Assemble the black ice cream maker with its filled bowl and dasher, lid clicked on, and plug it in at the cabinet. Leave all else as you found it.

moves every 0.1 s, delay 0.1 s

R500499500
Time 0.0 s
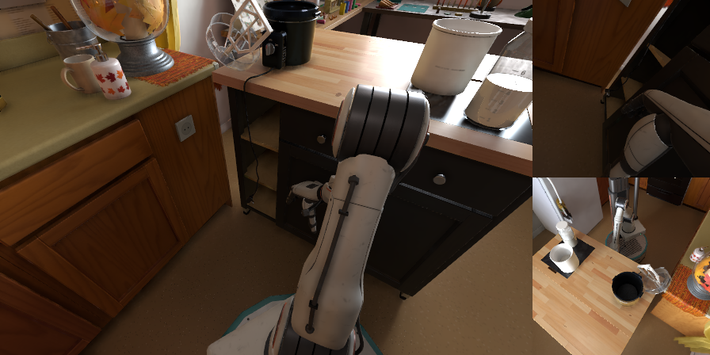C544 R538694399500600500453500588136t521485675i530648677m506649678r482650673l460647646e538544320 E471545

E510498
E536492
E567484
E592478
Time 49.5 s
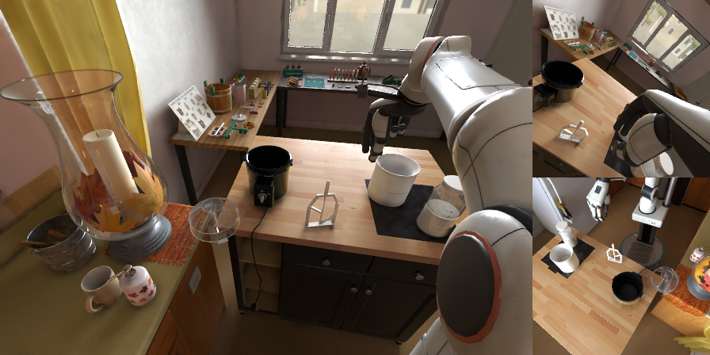C537 R578589399500600500516500599020t521546676i533587677m509587678r486557593l470555585e544534267 E500538

B550471455
B543475462
B535480469
B526486476
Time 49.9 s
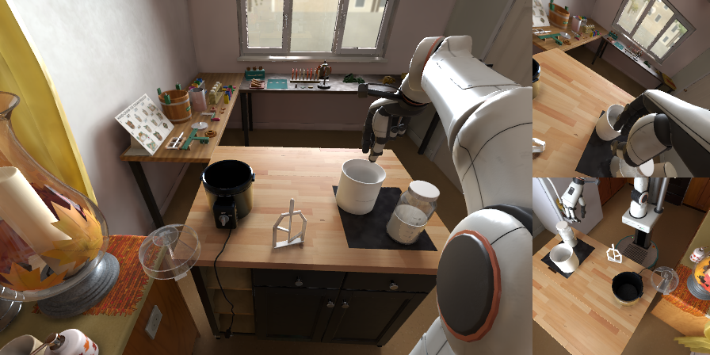C538 R578589398500600500516500599020t521546676i533587677m509587678r486557593l470555585e542534265 E500538

B516492485
hold
hold
hold
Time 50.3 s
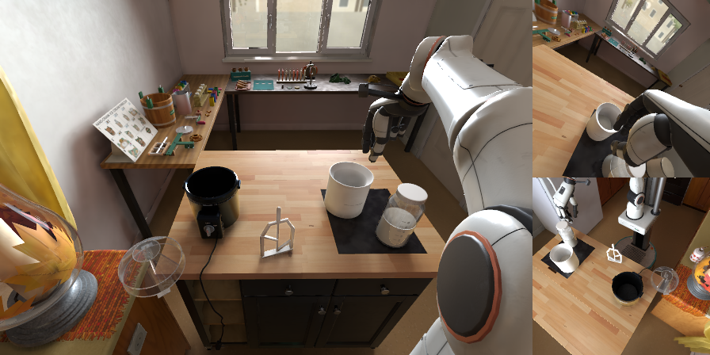C537 R578589398500600500516500599020t521546676i533587677m509587678r486557593l470555585e543534267 E500538

hold
hold
hold
hold
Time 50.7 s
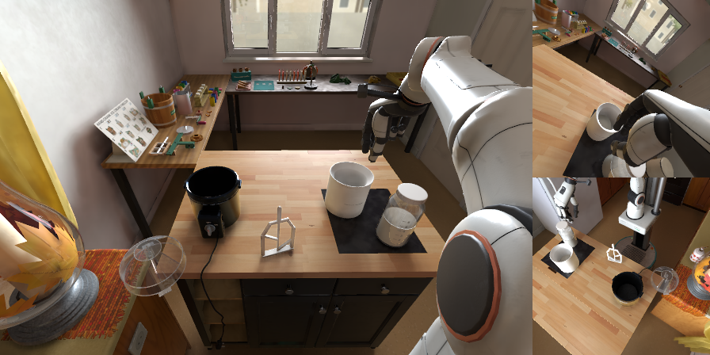C537 R578589399500600500516500599020t521546676i533587677m509587678r486557593l470555585e544534268 E500538

hold
Rt500494502i501509502m500502501r500500501
Rt500468504i502539500m500523502r499500508l500500503
Rt500435495i500572487m500559494r497522547l500503530
Rt500417476i499574476m498581479r492574564l493540561
Rt497437472i495555472m497566473r494619539l484598547
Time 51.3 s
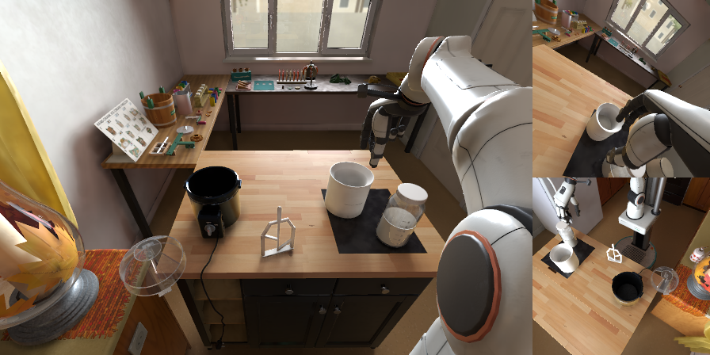C537 R578589399500600500516500599116t521498678i534643673m509629677r484565626l471554605e544534268 E500538

Rt499465476i496526482r500603502l487613503
Rt502488489i497512490m498513490l491577475
Rt503496496m499508494r503517490l501529478
R500500499t501500500i500500501m500501501r500503500l502506494
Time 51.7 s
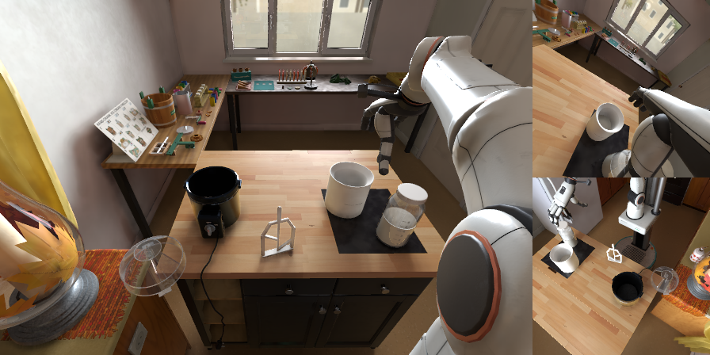C537 R578589399500600500516500599136t520448650i530682649m506680653r482680647l455668629e544534268 E500538

R501505505t500505503i500496505m500496505r500497504l503500500
R502512513i500495505m500495505r500496505
R503521522t500505503i500494506m500496504r500495505l501499501
R504527528t500501500i500499501m500499500
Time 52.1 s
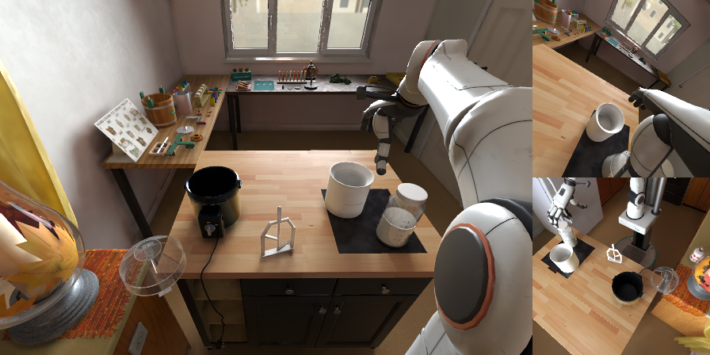C537 R578592403500600500516500599136t521452652i530679653m506678655r482680649l457673624e545534273 E500538

R505531532t500505503i500497501m500498501
R506534535501501500500t500503502i500499501m500500501
R506535537t500504503i500497502m500499501
R505534537t500499500i500500501m500501500
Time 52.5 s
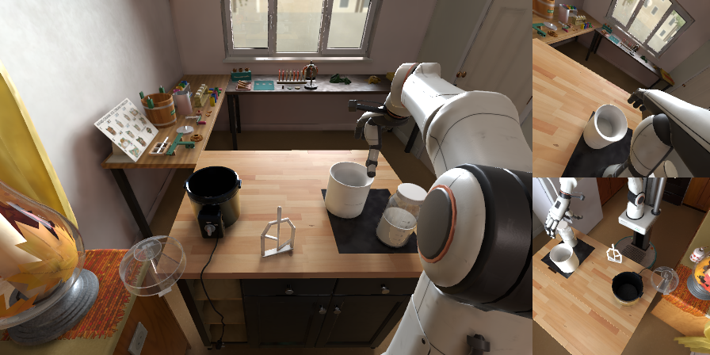C537 R581606417500600499517501599136t521456655i530677655m506677657r482678652l458673624e550538288 E500538

R505534536t500500499
R506534535501501500500t500499499
R506531533
R505527529
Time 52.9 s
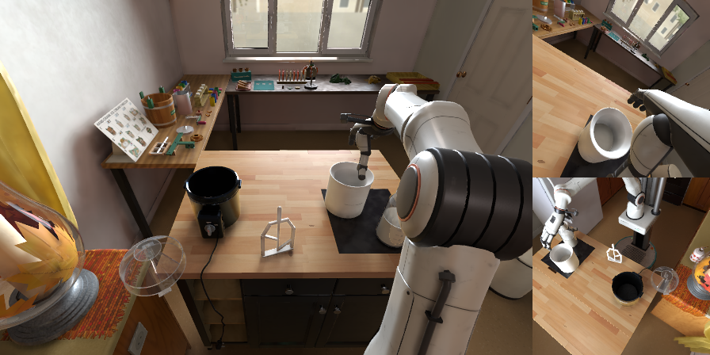C537 R583620431500600498517502598136t521456655i530677656m506678657r482678652l458673624e553543300 E500538

R503520522
R502514516m500499500
R501507509
hold
